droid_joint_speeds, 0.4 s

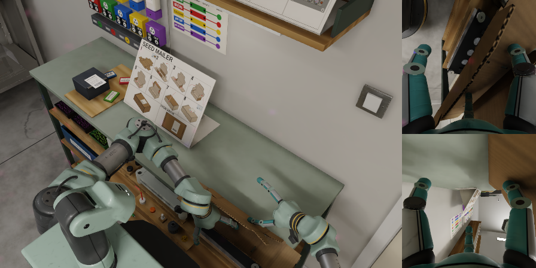R joints 63 41 -77 89 -76 41 57, 572 -48 80, 22 85 -48, -77 45 45, 142, tips 0 -82 147, 65 39 149, -71 41 147. L joints 78 23 -103 122 -160 103 132, 429 57 0, 33 0 -94, 48 86 16, 142, tips 0 83 146, 71 -41 147, -71 -42 146. Torso joints 330. Base. Camera -66 -347 1106, 51 47 -72, 68 -73 0

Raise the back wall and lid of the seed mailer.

[0.05, -0.04, 0.19, -0.29, 0.22, 0.28, -0.37, 0.00, 0.000, 0.000, 0.000, 0.010, 0.004, -0.006, 0.000, 0.000, 0.000, 0.00, 0.00, 0.00, 0.00, 0.00, 0.00, 0.00, 0.06, 0.000, -0.003, -0.001, 0.000, 0.000, 0.000, 0.000, 0.000, 0.000, 0.000, 0.000, 0.000, 0.000]
